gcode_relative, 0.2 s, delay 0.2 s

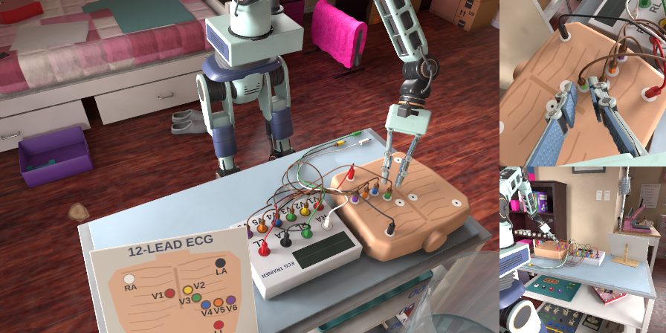R 671 99 136, 43 -44 -79, -70 -71 1, 21. Base. Camera 1157 -542 860, -65 31 -69, 43 90 0

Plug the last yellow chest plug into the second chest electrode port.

G91 G1 X-21.5 Y1.5 Z13.7 A6.4 B2.7 C-2.4 S21.3
